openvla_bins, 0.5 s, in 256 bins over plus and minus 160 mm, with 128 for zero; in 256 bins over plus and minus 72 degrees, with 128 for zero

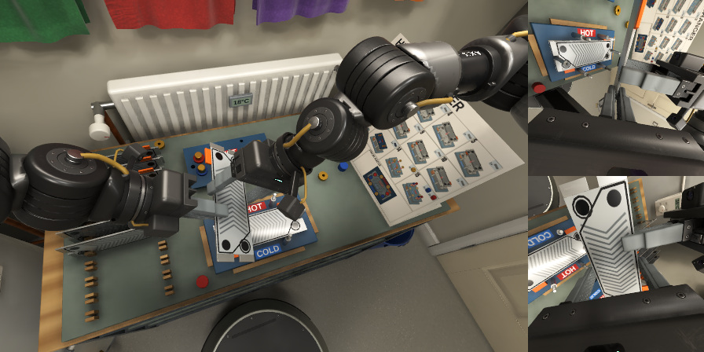R -55 30 449, -70 42 58, -70 -24 -67, 75. L -76 60 416, 70 23 67, 70 -42 -58, 6. Base. Camera 638, 12 -47 -87

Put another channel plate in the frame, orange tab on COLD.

136 132 137 130 126 124 154 117 125 118 129 128 129 51 128 128 128
